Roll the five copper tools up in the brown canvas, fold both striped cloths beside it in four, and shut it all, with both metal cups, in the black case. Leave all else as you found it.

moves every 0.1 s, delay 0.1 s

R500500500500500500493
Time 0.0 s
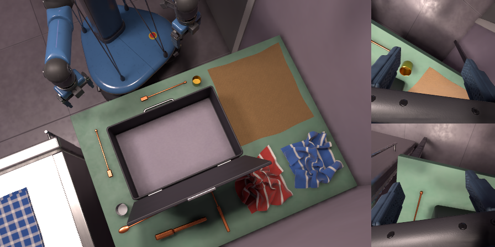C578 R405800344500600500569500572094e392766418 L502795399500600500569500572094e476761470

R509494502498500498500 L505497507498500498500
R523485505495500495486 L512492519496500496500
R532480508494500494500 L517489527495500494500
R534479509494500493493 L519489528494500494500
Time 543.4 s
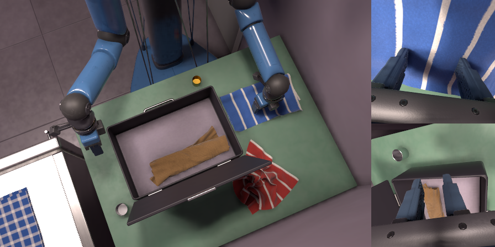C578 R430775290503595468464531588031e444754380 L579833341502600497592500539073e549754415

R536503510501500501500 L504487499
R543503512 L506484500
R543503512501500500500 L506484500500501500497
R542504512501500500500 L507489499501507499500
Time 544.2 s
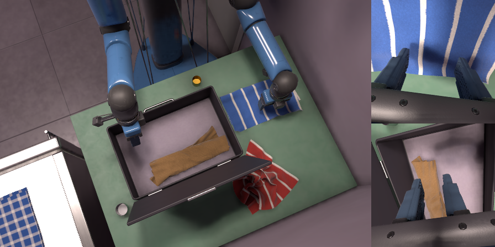C578 R464778299501595470463528589031e444754388 L585824341502600498598498518065e550753413

R542504512502500500503 L509495499501516499497
R542504511 L509496500501517499500
R542504511501500500500 L510495500502517498497
R541503511 L510495500502516498500
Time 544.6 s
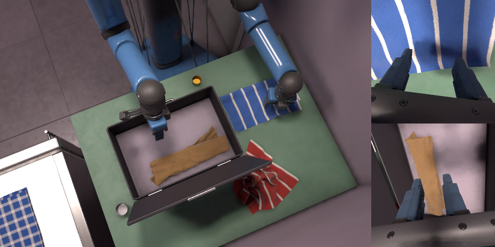C578 R482780305500596472463526589034e445754384 L589822340503600499600497492059e551753411

R541503511501500500500 L509495499501516499497
R542504511 L509495499501517499500
R542504512502500500500 L509495499502517499497
R541504512 L509495500502516499500
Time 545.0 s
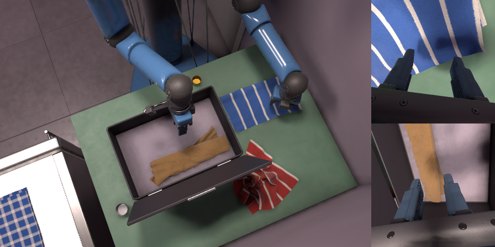C578 R501782310499596473463525589034e451754379 L593820340505600500594495467053e553753410

R542503511501499500500 L510495500501516499497
R542503511501499500500 L510495499501517499500
R541504511501500500500 L509495499501517498497
R541504511502500500500 L509496499501516498500
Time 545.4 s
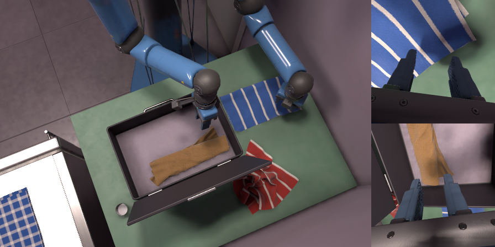C578 R520784315498597474462523590034e461752374 L598818340507600501582495444047e554752408

R542503512502500500503 L509496499502516499497
R542503512 L510495499502517499500
R540504511501500500500 L510495499501517499497
R533509507502500501500 L509495499501516499500
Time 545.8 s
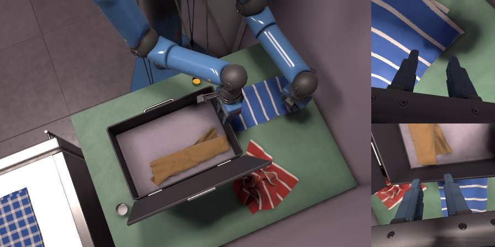C578 R538785320498597476462521590037e473748370 L602816339509600501565495424041e555752407

R526514504503500502500 L509494500502517499500
R523516503504500502500 L509495500502517499500
R523516502505500501500 L508496499501515499500
R523516502504500501500 L505497499501509499500
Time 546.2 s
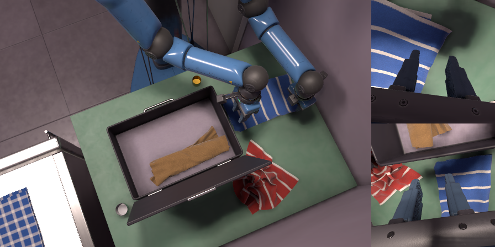C578 R550792322494598481462515591037e483743366 L606814339510599501543496410041e557751406

R521517503504500502500 L502498500500503499497
R515519502503500502500
R508522501503500501503
R505523501503500500500
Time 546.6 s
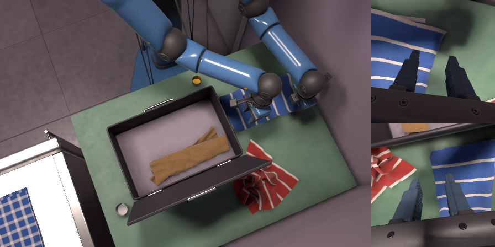C578 R558800322491599487462509592037e491738363 L607813339511599500538496408038e557751406

R505523501503500500504
R505524500503500501500
R506522500
R504512501501500500500
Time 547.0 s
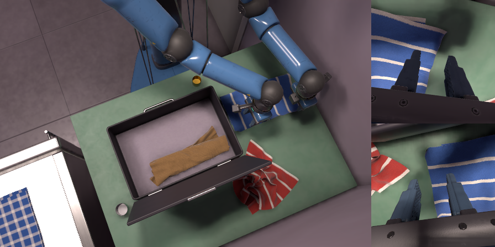C578 R561811323489599491462504592041e497733360 L607813339512599500539496408038e557751406

R501503501 L500500500
hold
hold
hold
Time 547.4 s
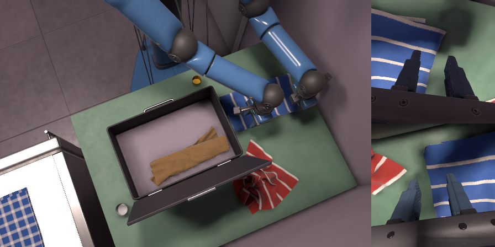C578 R561813323490599492462504592041e498733360 L607813339511599500539496408038e557751406

hold
hold
hold
R499502500 L500502500
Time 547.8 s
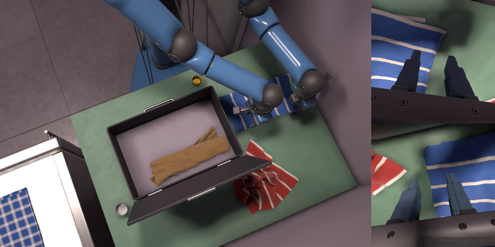C578 R561813323490599492462504592041e498733360 L607813339511599500539496408038e557751406

R499508500e499510500 L500509500e500509499
R499516500e499519500 L500517500e500518500
R500521500e500522500 L500520500e500522500
R501519500e500520500 L500518500e500520500
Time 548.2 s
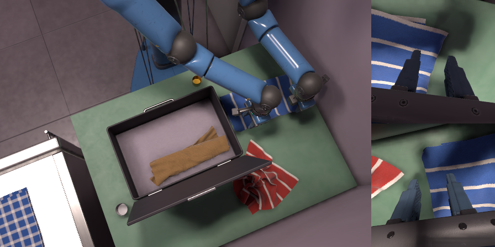C578 R561820323490599492462504592041e497739360 L607820339512599500539496408038e557758406

R501513500e500515500 L500513500e500515500
hold
hold
hold
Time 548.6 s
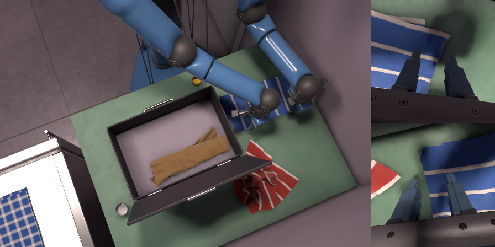C578 R561823323490599492462504592041e498743360 L607823339511599500539496408038e557762406

R499500500
hold
R500501500 L500502500
R500506500e500506500 L500506500e500506500
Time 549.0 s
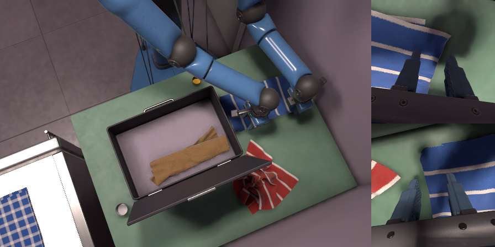C578 R561823323490599492462504592041e497743360 L607823339511599500539496408038e557761406

R500512500e500514500 L500512500e500514500
R499515500e500517500 L500515500e500517500
R500512500e500513500 L500511500e500512500
hold
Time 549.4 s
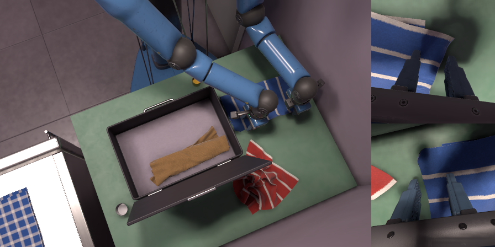C578 R561829323490599492462504592041e497749360 L607829339511599500539496408038e557767406

hold
hold
hold
hold
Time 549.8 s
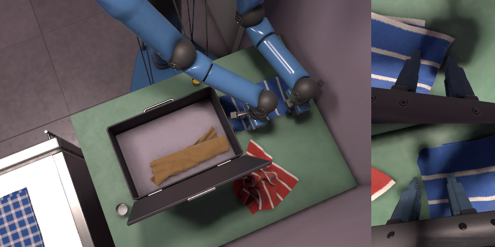C578 R561829323490599492462504592041e497749360 L607829339512599500539496408038e557767406

R501502500502499501500 L500503500503500501500
R502505499505499502500 L499506499505500502500
R503506498506500502500 L500506498505500503500
R503505499505501502500 L500506499505500503500
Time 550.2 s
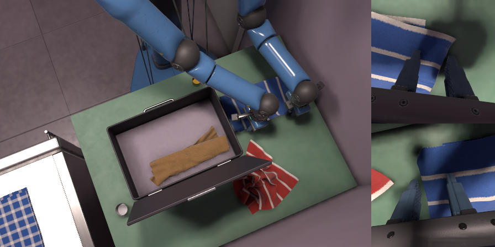C578 R562831322488599497461497592041e502744356 L607831338509599506539502408038e559766402

R501505500503500501500 L500506500
R500505500501500500494 L499506501501500500496
R499503501
R499502502500500500490 L499502502501500500491
